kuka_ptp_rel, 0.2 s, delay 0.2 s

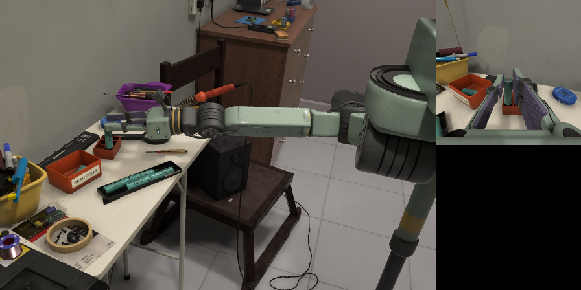R joints 96 69 -98 108 -146 8 33, 821 -241 99, 98 17 -13, 17 -99 1, 17. Torso joints 586. Camera 407 605 586, 15 -85 -50, -98 -20 6

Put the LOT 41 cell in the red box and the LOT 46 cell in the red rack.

PTP_REL {A1 0.09, A2 -1.28, A3 -0.61, A4 -0.84, A5 1.08, A6 -0.68, A7 -2.49}
GRIP(0.0)
